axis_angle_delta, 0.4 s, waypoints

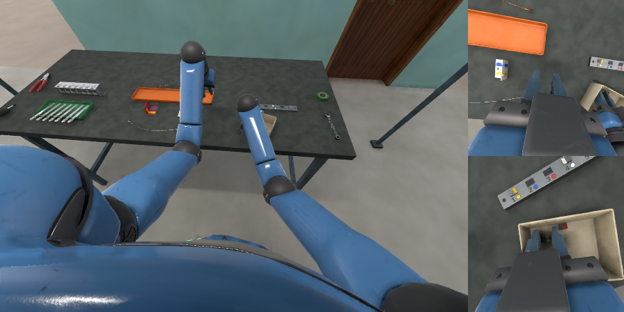R 697 69 24, 55 -9 -83, -16 -99 0, 26. L 704 291 141, 43 6 -90, 12 -99 0, 26. Camera 98 17 616, 53 13 -84, 24 -97 0

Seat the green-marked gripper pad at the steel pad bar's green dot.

right position: 0.0 0.0 0.0; rotation: 0.75 0.51 0.43 0.2; gripper: 1.3
left position: 0.0 0.0 0.0; rotation: -0.11 0.60 -0.79 0.4
